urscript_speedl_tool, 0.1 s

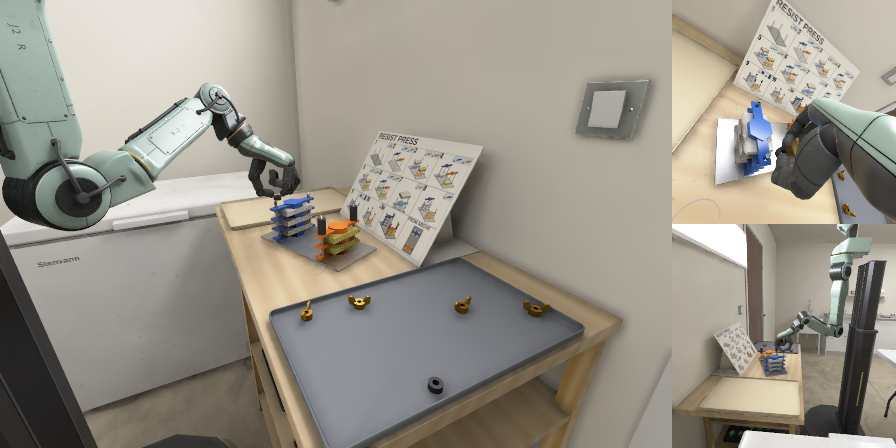R -153 239 786, 1 100 0, 98 -1 17, 5, tips 22 38 129, 24 70 131, 8 54 78, -13 50 69. Base. Camera 373, -1 37 93, 100 2 0

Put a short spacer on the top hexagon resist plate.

speedl(in_tool([0.024, -0.016, -0.003, 0.00, 0.00, 0.00]), a=5)
rq_move(255)
set_thumb([0.000, 0.000, 0.000])
set_index([0.000, 0.000, 0.000])
set_middle([0.000, 0.000, 0.000])
set_ring([0.000, 0.000, 0.000])
set_base([0.000, 0.000, 0.00])
